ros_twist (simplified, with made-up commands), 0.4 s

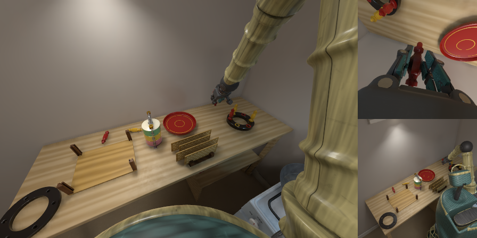R 788 -357 285, 63 -12 -77, -5 98 -19, 31. Base. Head -8 40. Camera 134 -13 699, 76 -11 -64, -14 -99 0

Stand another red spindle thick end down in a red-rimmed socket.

twist: {linear: {x: 0.004, y: 0.006, z: -0.001}, angular: {x: 0.00, y: 0.00, z: 0.00}}
gripper: {position: 0.022}
cmd_vel: {linear: {x: -0.003, y: 0.000}, angular: {z: -0.042}}
head: {pan: 0.00, tilt: 0.00}
